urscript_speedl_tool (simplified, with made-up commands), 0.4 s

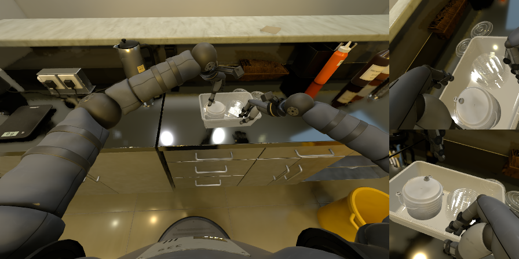R 205 453 425, -47 88 -3, -8 -1 100, 10, tips 15 30 124, 20 53 126, 4 57 124, -13 57 122, -29 55 110. L 90 376 486, 0 100 0, -50 -1 -87, 96, tips 15 12 123, 21 -106 124, 4 -107 125, -13 -107 122, -28 -105 102. Camera 520, 0 78 63, 100 0 0

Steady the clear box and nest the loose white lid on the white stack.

right: speedl(in_tool([0.000, 0.000, 0.000, 0.00, 0.00, 0.00]), a=5)
right: rq_move(130)
right: set_thumb([0.000, -0.034, 0.001])
right: set_index([0.002, 0.047, -0.005])
right: set_middle([0.000, 0.045, 0.003])
right: set_ring([0.000, 0.048, 0.000])
right: set_little([0.003, 0.056, -0.003])
left: speedl(in_tool([-0.063, 0.149, -0.101, 0.00, 0.00, 0.00]), a=5)
left: rq_move(0)
left: set_thumb([0.000, 0.000, 0.000])
left: set_index([0.000, 0.000, 0.000])
left: set_middle([0.000, 0.000, 0.000])
left: set_ring([0.000, 0.000, 0.000])
left: set_little([0.000, 0.000, 0.000])
